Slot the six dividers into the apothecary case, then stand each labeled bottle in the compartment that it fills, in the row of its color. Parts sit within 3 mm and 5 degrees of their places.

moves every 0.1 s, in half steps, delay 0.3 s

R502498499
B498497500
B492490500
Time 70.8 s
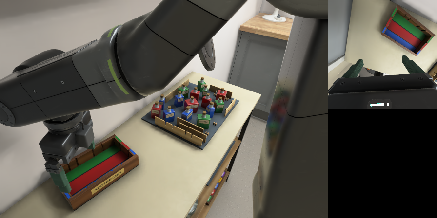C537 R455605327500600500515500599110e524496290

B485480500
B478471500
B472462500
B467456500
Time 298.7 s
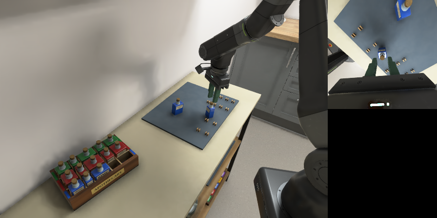C537 R557635444500600500464500593029e575510382

hold
R499498496
hold
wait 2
R503510498500494500500
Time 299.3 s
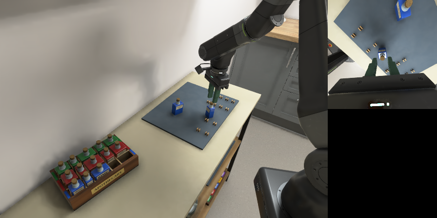C537 R557635443500600500464500593029e575510381

R504522499500490500500
R504530499501492502500
R503530498
R502524499
R500516497
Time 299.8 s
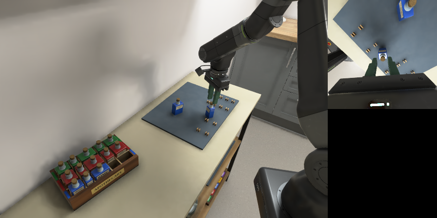C537 R557638443500600500460500592029e574512384

hold
hold
R502498499500500500470
hold
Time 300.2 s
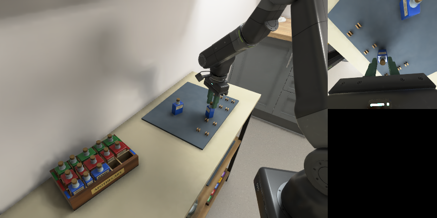C537 R558643443499600500459500591029e573514386

hold
hold
hold
hold
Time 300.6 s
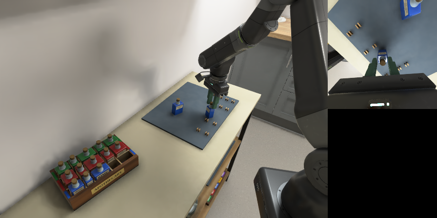C537 R558643443499600500459500591023e573514386

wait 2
R500482497
R498464497
R489450488502502499500
R475446476502506499500
R452450456500512500500
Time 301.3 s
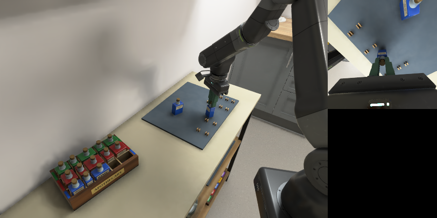C537 R557640443499600500459500591014e574512384

R434460439498518501500
R423472430500522500500
R419478428500526500500
R418482427498530501500
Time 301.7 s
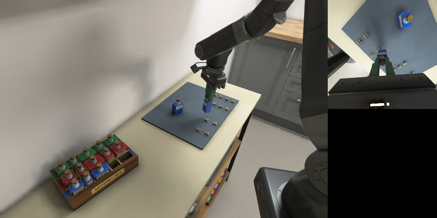C537 R548630435500600501467499594014e573506373

R418486427498532501500
R418488427498534501500
R419490426498536501500
R420490427500536500500
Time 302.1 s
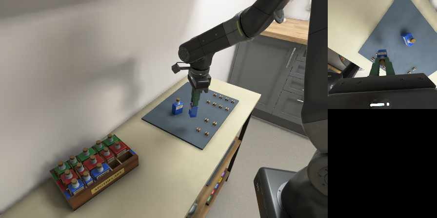C537 R532626421500600501485500599014e569504365

R420490430500538500500
R420490430500538503500
R422490429500536503500
R420488427498536501500
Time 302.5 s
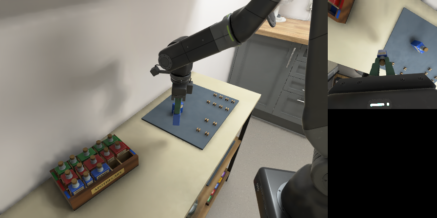C537 R514624406501600501512499599014e563504357

R419490426498536501500
R419492428500536500500
R419492428500534500500
R419494428498530501500
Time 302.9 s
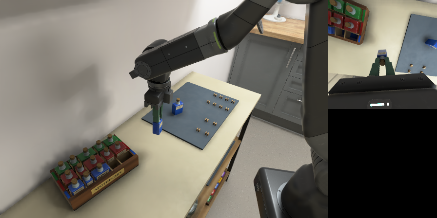C537 R496622390500600500539500592014e556505349

R422496429500528503500
R428502434500524503500
R437506442500518500500
R452514456500512500500
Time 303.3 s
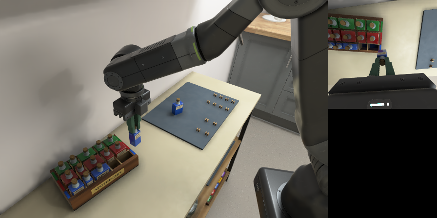C537 R478621375500600500561500580014e548509343

R466522468498508501500
R484520485
R496516495
R502508499
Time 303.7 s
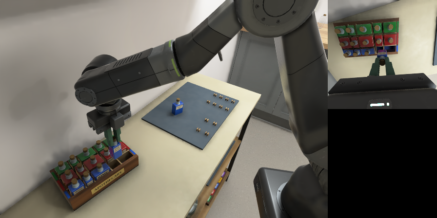C537 R465624363500600501570499571014e539514337

hold
hold
hold
hold
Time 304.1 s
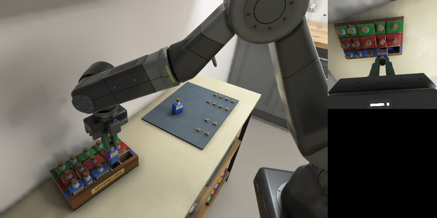C537 R464627362500600500571500571014e537517337

hold
R504498502
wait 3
R501514502
R501530502
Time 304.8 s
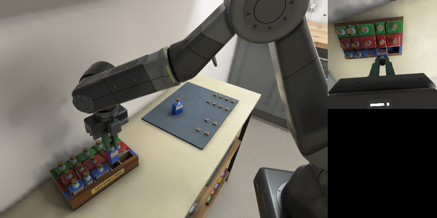C537 R464627362500600500571500571014e537516337

R501542502
R502546499
R503544500
R502536499
R502524499
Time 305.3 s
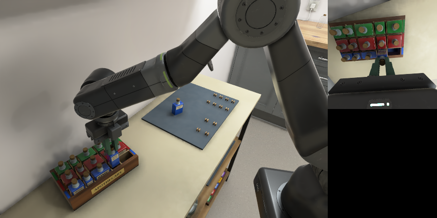C537 R464633362500600500571500571014e534519337

R503516500500500500512
R503506500
hold
hold
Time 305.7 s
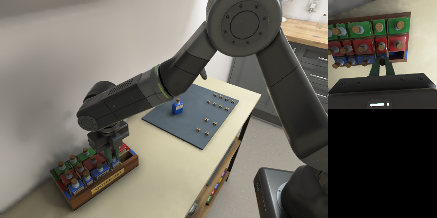C537 R464642362500600500571500571014e530523338

hold
hold
hold
hold
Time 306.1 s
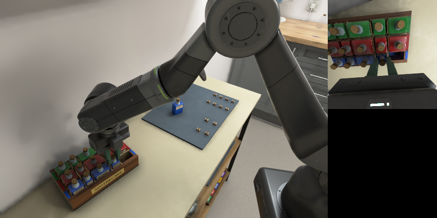C537 R464642362500600500571500571026e530523338

R503484500
R505468504
R513454518501502502500
R525450536500504500500
R540454560500506500500
R552466576500508500504
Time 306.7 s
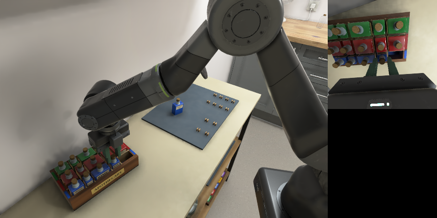C537 R464639363500600500571500571026e531521338

R557476582500510500500
R558484584502512499500
R559492586502514499500
R558494584500514500500
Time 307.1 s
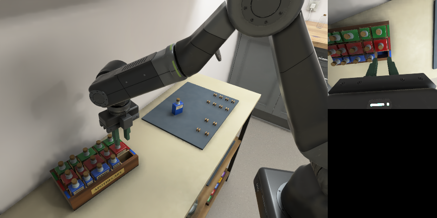C537 R473629377499600500574501567026e541514345

R558496584500516500500
R559498586502516499500
R559498586502514499500
R558500584500514500500
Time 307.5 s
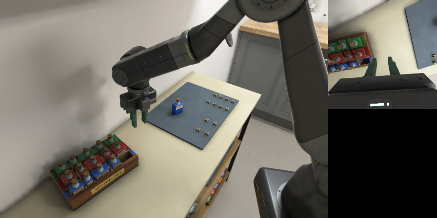C537 R484627393499600500580501560030e545513352

R557504582500514500500
R557508580502512499500
R551510572502508499500
R543512560500506500500
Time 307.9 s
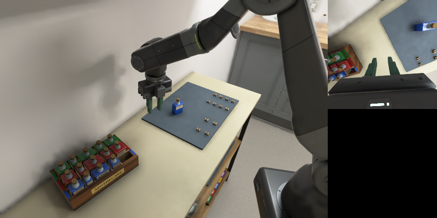C537 R498628415499600500587501549030e551513364

R532518546500506500500
R523524530
R514520515
R505514504
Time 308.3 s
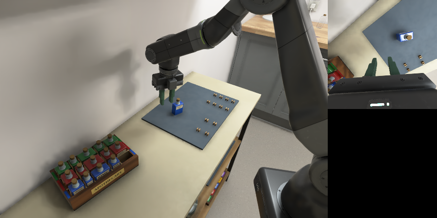C537 R507630428500600500590500544030e553515371

R502508499
hold
hold
hold
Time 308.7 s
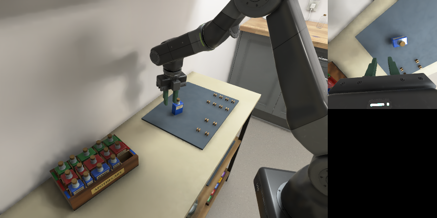C537 R510635433500600500590500543030e552518375

hold
hold
R501498494
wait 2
R502498499
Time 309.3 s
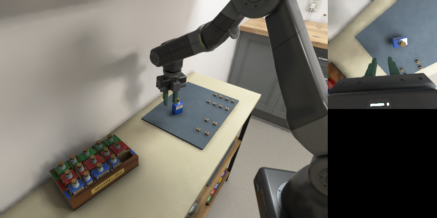C537 R510635433500600500590500543030e552518375

hold
R503498500
R510498510501498502500
R518498524501494502500
R530498540500486500500
R536498551500482500500
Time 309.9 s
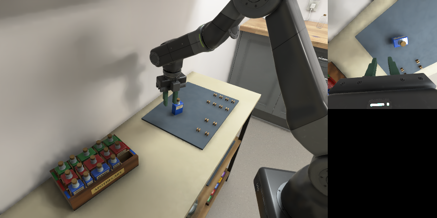C537 R510635433500600500590500543030e552518375

R533498548500484500500
R529498538502486499500
R519498526
R512498513500496500500
